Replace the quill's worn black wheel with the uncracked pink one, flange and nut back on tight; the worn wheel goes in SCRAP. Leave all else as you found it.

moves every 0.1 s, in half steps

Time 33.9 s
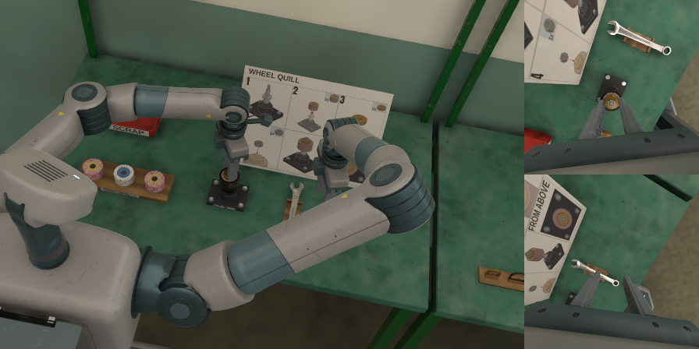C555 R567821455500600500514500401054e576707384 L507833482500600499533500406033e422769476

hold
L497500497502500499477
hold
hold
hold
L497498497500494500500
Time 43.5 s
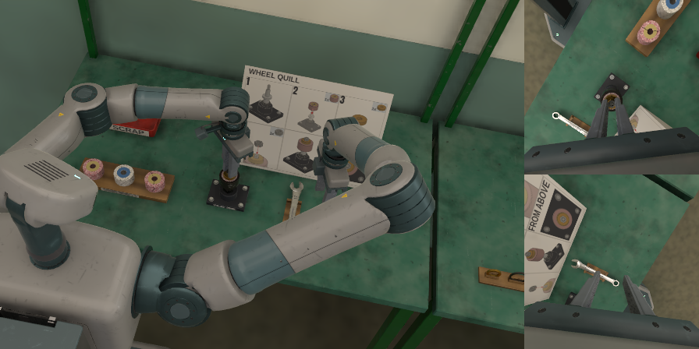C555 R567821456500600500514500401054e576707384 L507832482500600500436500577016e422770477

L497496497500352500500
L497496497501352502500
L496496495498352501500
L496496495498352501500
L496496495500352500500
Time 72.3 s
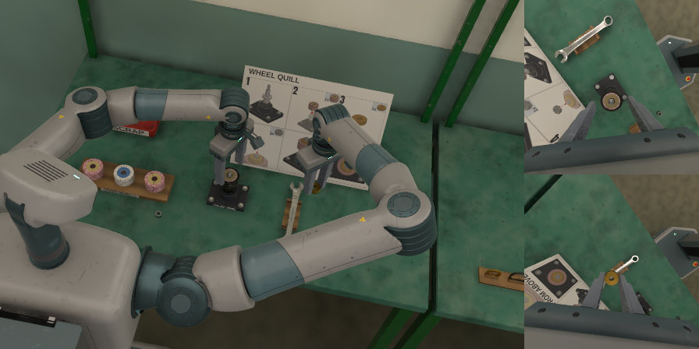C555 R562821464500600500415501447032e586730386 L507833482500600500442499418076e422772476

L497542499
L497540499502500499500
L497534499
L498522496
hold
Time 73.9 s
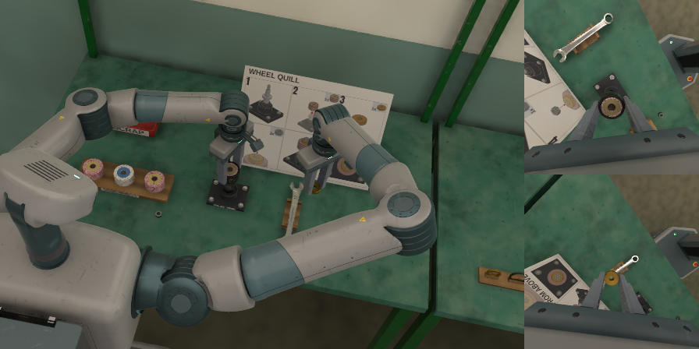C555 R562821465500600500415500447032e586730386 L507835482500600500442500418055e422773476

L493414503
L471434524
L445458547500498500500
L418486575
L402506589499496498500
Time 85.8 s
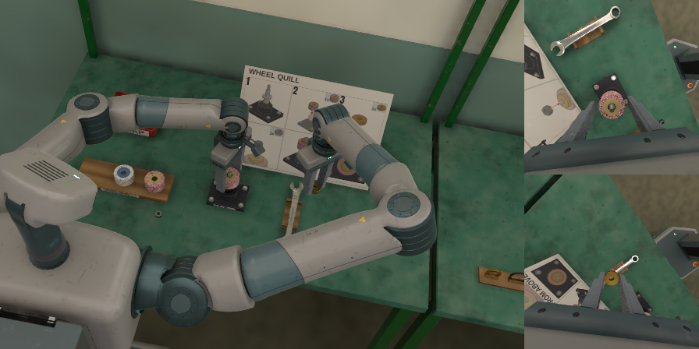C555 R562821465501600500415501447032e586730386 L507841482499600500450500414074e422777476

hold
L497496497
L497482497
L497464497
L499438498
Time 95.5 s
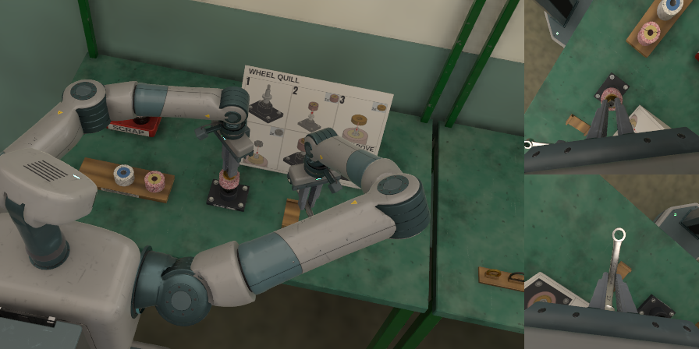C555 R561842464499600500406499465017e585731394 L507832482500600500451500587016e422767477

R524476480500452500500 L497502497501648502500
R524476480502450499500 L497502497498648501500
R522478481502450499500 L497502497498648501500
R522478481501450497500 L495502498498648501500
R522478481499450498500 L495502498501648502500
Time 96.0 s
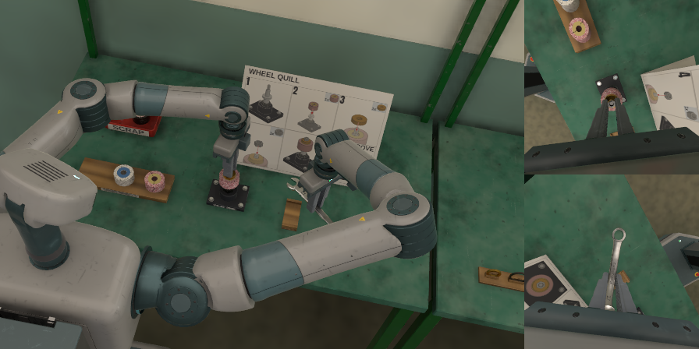C555 R565838460499600501423500436017e588734386 L507832482500600500547500588016e421766477

R522478481499452498500 L495502498501650502500
R522476481500452500500 L497502499501650502500
R524476480500452500500 L497502499501648502500
R524476480500450500500 L497502499500648500500e507510497
R522478481499452498500e510520474 L497502499500648500500
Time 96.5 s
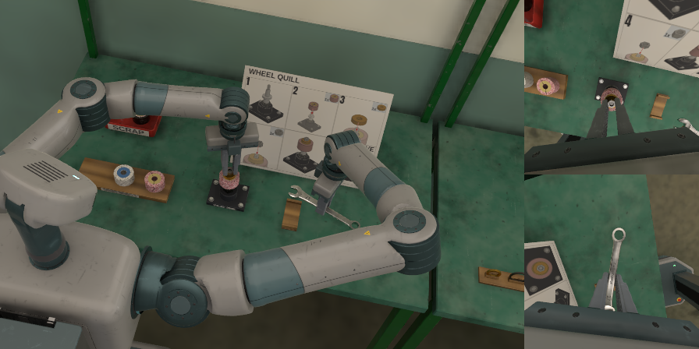C555 R570834457499600501448500414017e590736379 L507832482500600500600500508016e422766477

R519482485499458498500e508516479 L497500499498648501500
R512486488499470498500 L497498499501648502500
L497496499501648502500
L497496499500650500500
L497494499500642500500
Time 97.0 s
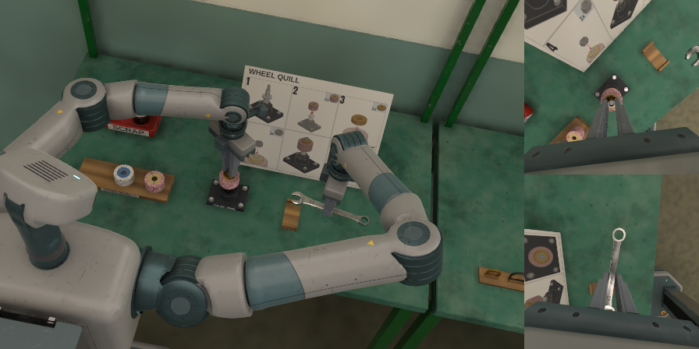C555 R573832455500600500466500406017e591738375 L507832482500600500568500427016e422766477

L497494499500604500500
hold
hold
hold
hold
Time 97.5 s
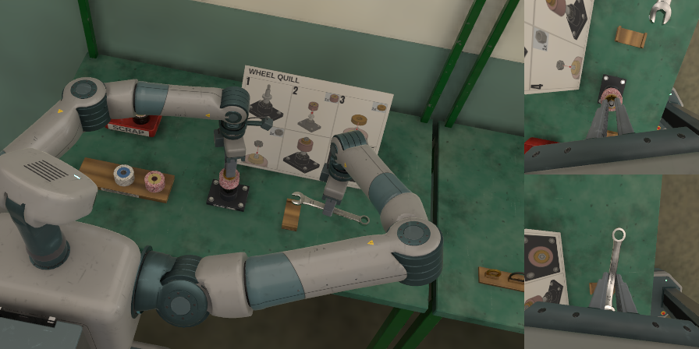C555 R573832455500600500466500406017e591738375 L507832482500600500519500402016e422765477

hold
L497494499500500500514
hold
hold
L497498497
L497498497502494499500
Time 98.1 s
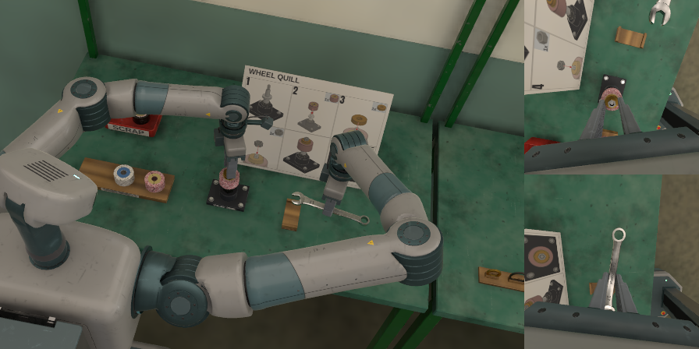C555 R573832455500600500466500406017e591738375 L507831482500600500519500402030e422765477

L497498497502456499500
L497498497502412499500
L497498497500376500500
L497498497500360500500
L497498499500354500500
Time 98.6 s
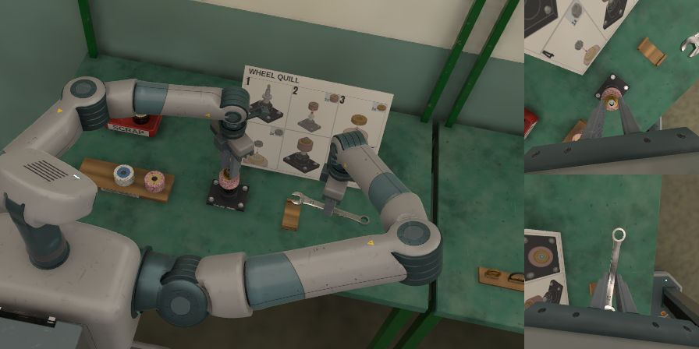C555 R573832455500600500466500406017e591738375 L507831482500600500568500426030e422765477

L497500499500352500500
L497500499500352500500
L498498496499352498500e505512498
L498498496502352499500
L497498497502352499500
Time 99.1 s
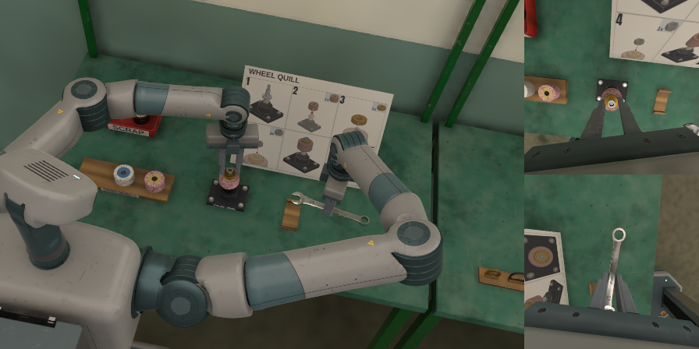C555 R573832455500600500466500406017e591738375 L507831482500600500598500517030e422766477

L497498497502352499500
L497498497501352497500
L497498499499352498500
L497498499499352498500
L497498499500350500500
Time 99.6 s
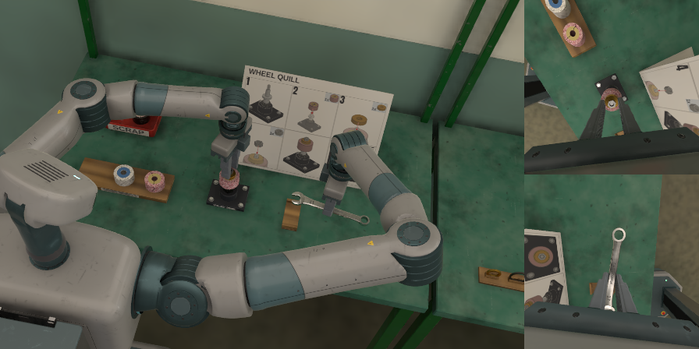C555 R573832455500600500466500406017e591739375 L507832482500600500538500592030e421766477

L499498498500350500500
L498498496500352500500
L498498496502352499500e503512497
L497500497502352499500
L497500499502352499500
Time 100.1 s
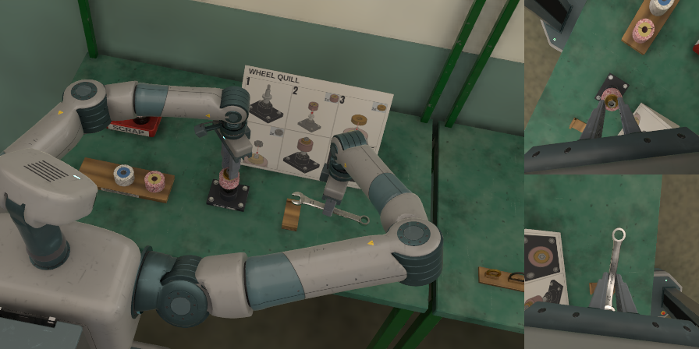C555 R573832455500600500466500406017e591738375 L507832482500600500442500582030e422767477

L497500499500352500500
L497498499500352500500
L497498497500352500500
L497498497500352500500
L497498497500352500500
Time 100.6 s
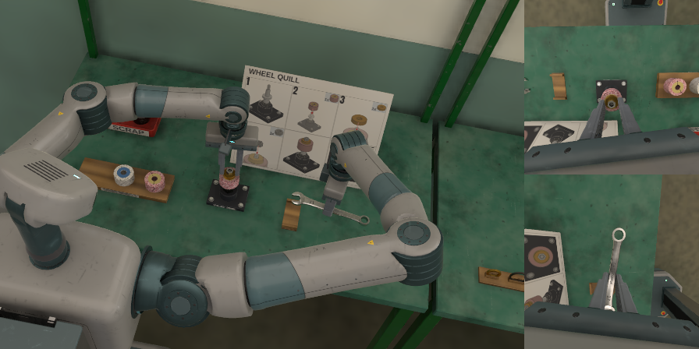C555 R573832455500600500466500406017e591738375 L507832482500600500400500495030e422769477

L497498499500358500500
L497498499500396500500
L497498499500440500500
hold
L497498497500492500480
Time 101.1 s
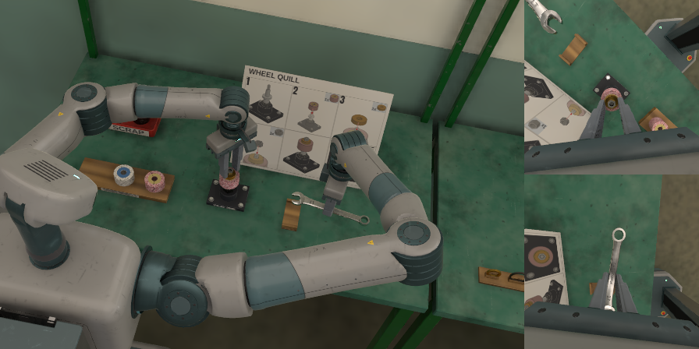C555 R573832455500600500466500406017e591738375 L507832482500600500424500435030e422769477

hold
hold
hold
L497498497500508500500
L497498497500544500500
L497498497500588500500
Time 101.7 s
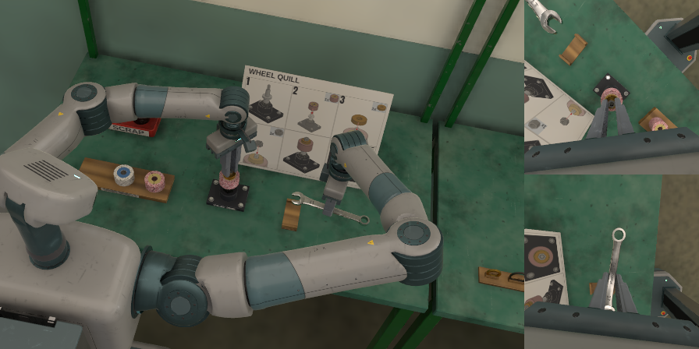C555 R573832455500600500466500406017e591738375 L507832482500600500421500438017e422769477

L497498497500624500500
L497498497500640500500
L497498497500646500500e509504496
L497498497500648500500
L497498497500650500500
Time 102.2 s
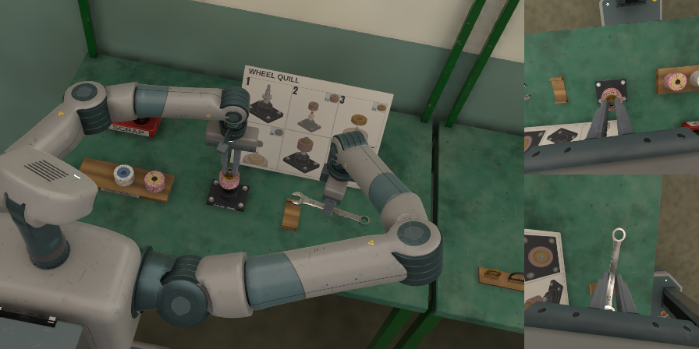C555 R573832455500600500466500406017e591738375 L507832482500600500403500523017e422768477

L497498497500650500500
L497498497500650500500
L497498497500650500500
L497498497500650500500
L495498498500650500500
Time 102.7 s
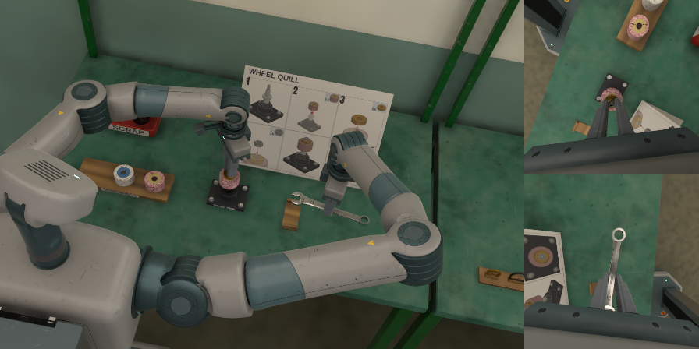C555 R573832455500600500466500406017e591738375 L507832482500600500468500595017e422767477

L495498498500648500500
L495498498500648500500
L495498498500648500500
L495498498501648502500
L495498498501648502500
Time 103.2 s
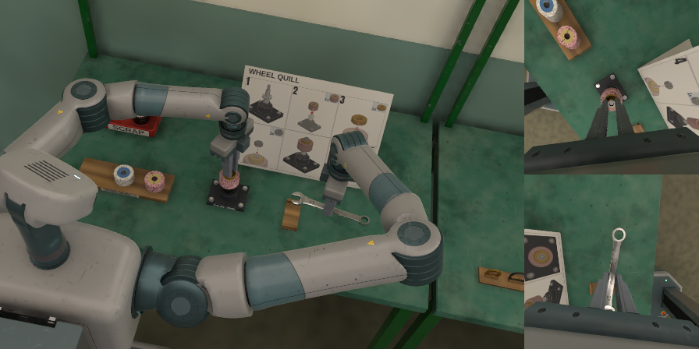C555 R573832455500600500466500406017e591738375 L507832482500600500563500578017e421766477

L496498500501648502500
L496498500500648500500
L496498500500648500500
L496498500500648500500
L496498500501648502500
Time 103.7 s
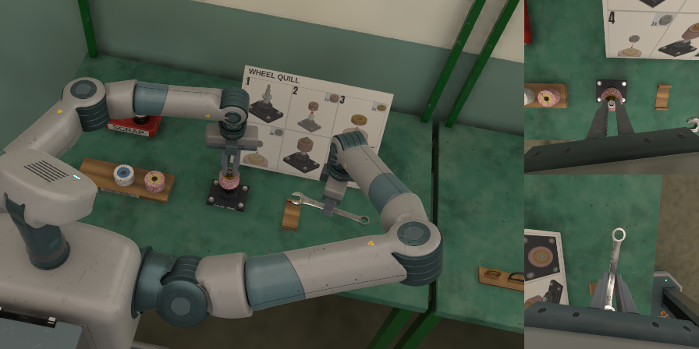C555 R573832455500600500466500406017e591738375 L507832482500600500599500489017e421766477

L497498499501648502500
L497498499500650500500
L497498499500650500500
L497498499500642500500
L497498499500604500500
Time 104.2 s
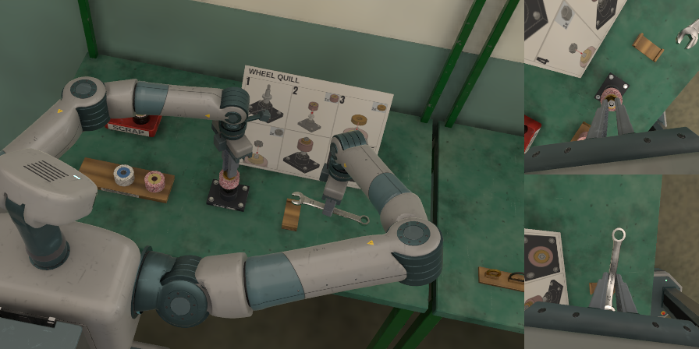C555 R573832455500600500466500406017e591738375 L507832482500600500544500410017e422765477

hold
hold
hold
hold
hold
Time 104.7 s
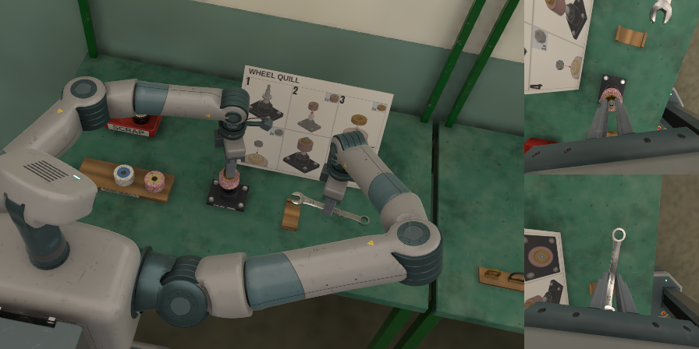C555 R573832455500600500466500406017e591738375 L507832482500600500519500402017e422765477

L497498499500500500514
hold
hold
hold
L498498496502494499500
L498498496502456499500e507508497
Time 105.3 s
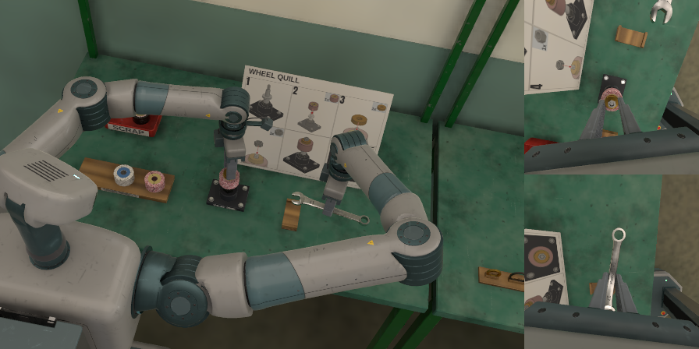C555 R573832455500600500466500406017e591738375 L507832482500600500519500402031e422765477

L497498497502412499500
L497498499500376500500
L497496499500360500500
L497496499500354500500
L497496497500352500500
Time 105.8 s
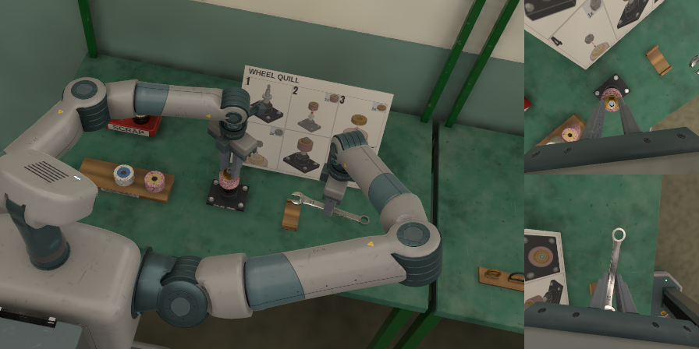C555 R573832455500600500466500406017e591739375 L507832482499600500581501441031e422765477

L497498497502352499500
L497498497502352499500e503512497
L497498499502352499500
L497498497499352498500
L497500499499352498500
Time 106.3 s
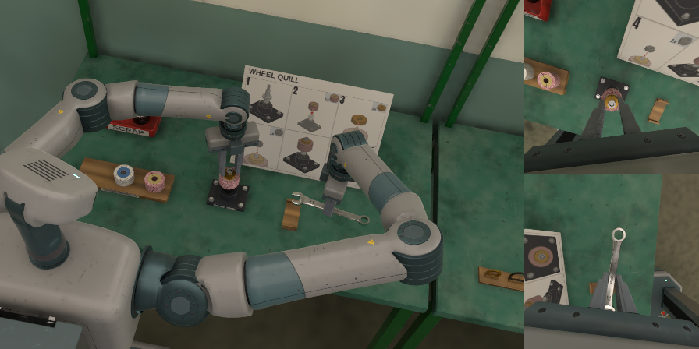C555 R573832455500600500466500406017e591738375 L507832482499600500593500537031e422766477

L498498496499352498500
L499498498502352499500
L497498497502352499500
L497498497502352499500
L497498497500352500500
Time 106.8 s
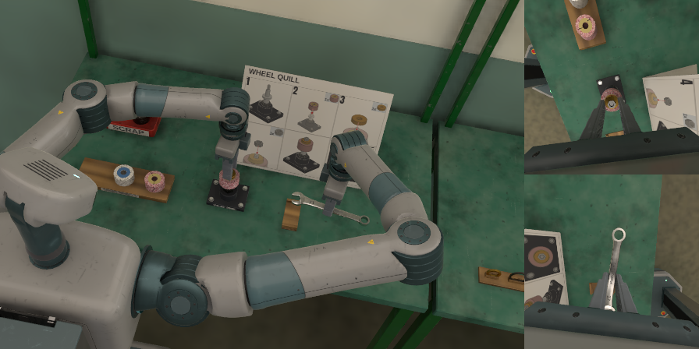C555 R573832455500600500466500406017e591738375 L507832482500600500519500598031e422767477

L497496499500350500500
L497498499500350500500
L499498498502352499500
L498498496502352499500
L497496497502352499500
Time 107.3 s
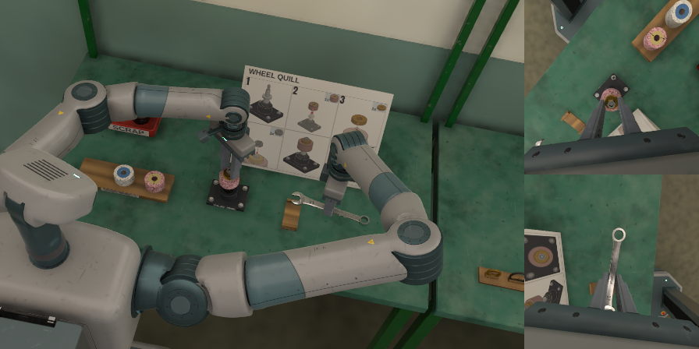C555 R573832455500600500466500406017e591738375 L507832482500600500427500568031e422768477

L497496497500352500500
L497498499500352500500
L497498499500352500500e505514496
L497498499502352499500
L497498497502358499500
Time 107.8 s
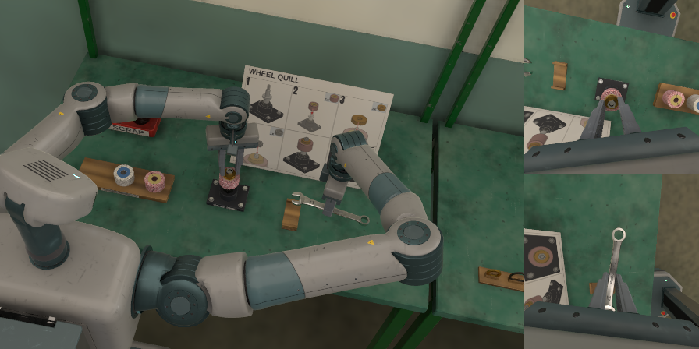C555 R573832455500600500466500406017e591738375 L507832482500600500403500475031e422769476

L497498497500396500500
L497498497500440500500
hold
L499498498500492500480
hold
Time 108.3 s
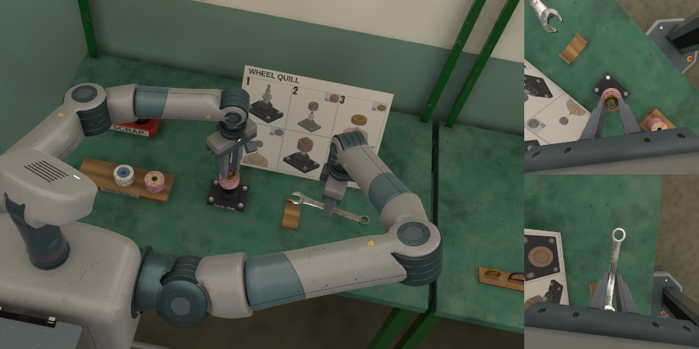C555 R573832455500600500466500406017e591739375 L507832482500600500424500435031e422770476

hold
L497498497
hold
hold
L497498497500508500500
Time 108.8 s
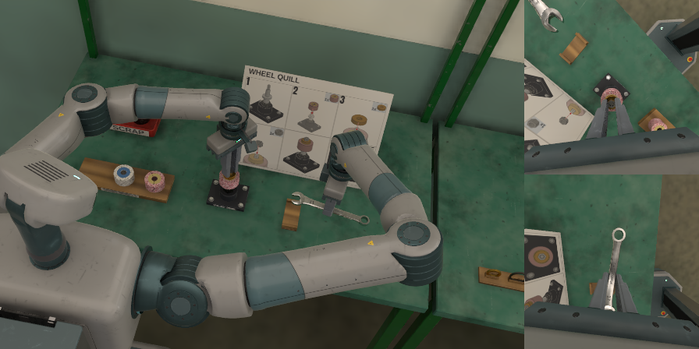C555 R573832455500600500466500406017e591739375 L507832482500600500425500434017e422770476

L497498497500544500500
L497498497500588500490
L497498497500624500500
L497498497500640500500
L497498497500646500500
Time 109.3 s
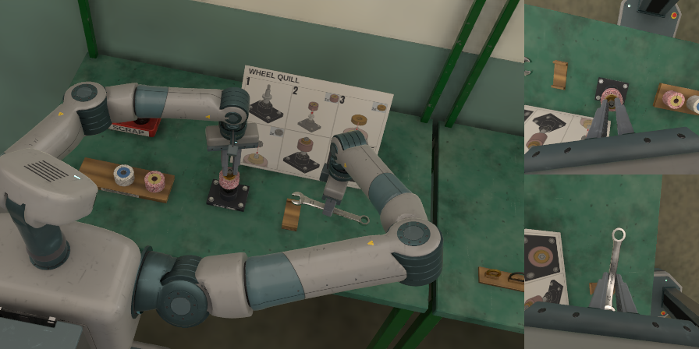C555 R573832455500600500466500406017e591739375 L507832482500600500400500493016e422769477

L497498497500648500500
L497498497500648500500
L497498497500648500500
L497498497500648500500
L497498497500648500500
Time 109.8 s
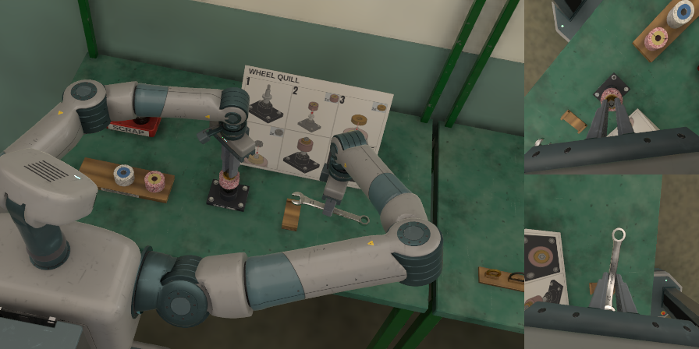C555 R573832455500600500466500406017e591739375 L507832482500600500441500581016e421767477

L497498497500648500500
L497498497501648502500
L497498497501650502500
L497498497501650502500
L497498497500648500500
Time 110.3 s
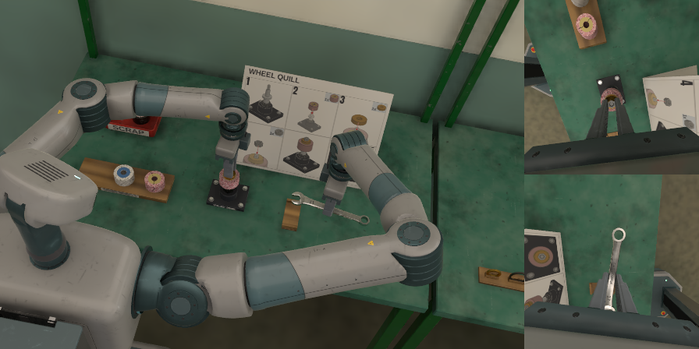C555 R573832455500600500466500406017e591739375 L507832482500600500537500593016e421766477

L497498497500648500500
L497498497500648500500
L497498499501648502500
L497498499501648502500e506506495
L497498499501648502500
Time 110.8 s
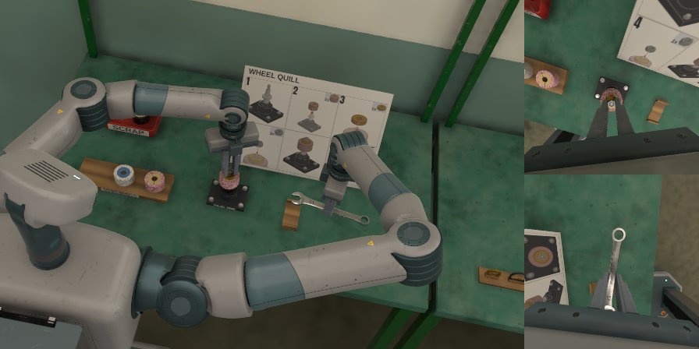C555 R573832455500600500466500406017e591739375 L507832482500600500596500529016e421766477

L497498499500648500500
L497498499500650500500
L497498499500650500500
L497498499501648502500
L497498499501648502500
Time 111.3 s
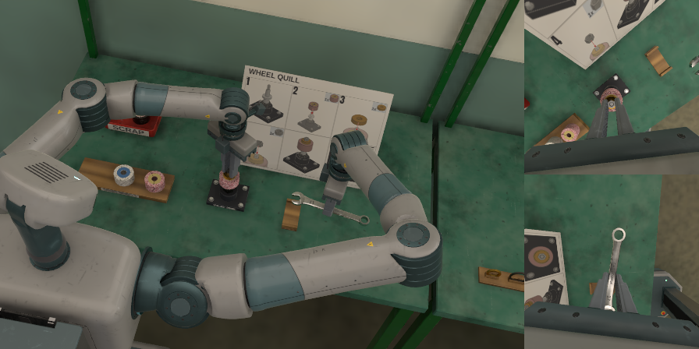C555 R573832455500600500466500406017e591739375 L507833482500600500568500427016e421766477

L497498499500640500500
L497498499500604500500
L497498499500560500500
hold
hold
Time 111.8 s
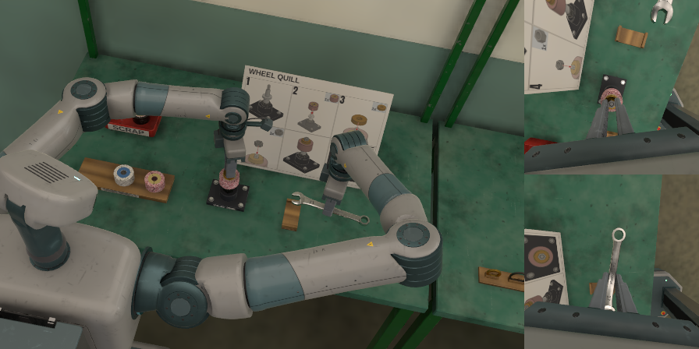C555 R573832455500600500466500406017e591739375 L507833482500600500520500402016e422766477

hold
hold
L497498499500500500514
hold
hold
hold
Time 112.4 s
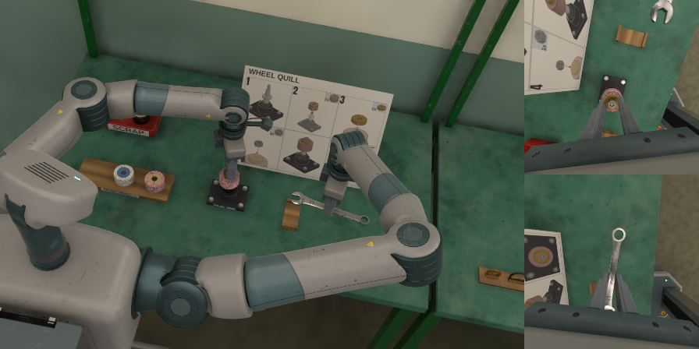C555 R573832455500600500466500406017e591739375 L507833482500600500519500402030e422766477

L497498497500494500500
L497498497500456500500
L497498497500412500500
L497498497502376499500
L497496497502360499500
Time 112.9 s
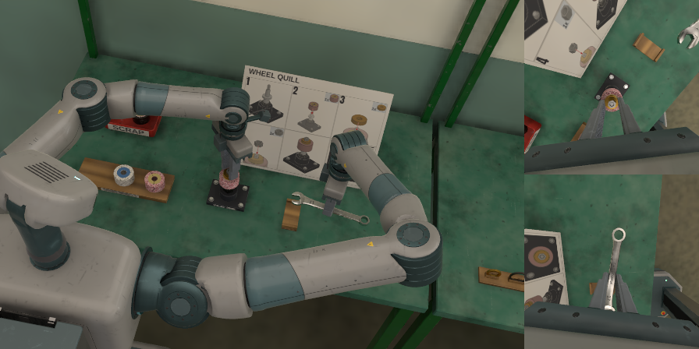C555 R573832455500600500466500406017e591739375 L507833482500600500560500420030e422766477

L498496496502354499500
Re500498504 L497496499500352500500e507510497
L499498498499352498500
L497498499499352498500
L497498497500352500500
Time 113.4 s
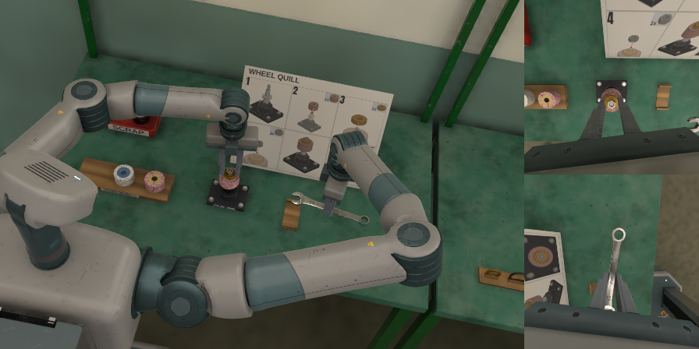C555 R573832455500600500466500406017e591739375 L507832482500600500600500507030e422766477

L497498497500352500500
L497498497500352500500
L497498497502352499500
L497498497502352499500
L497498499502352499500
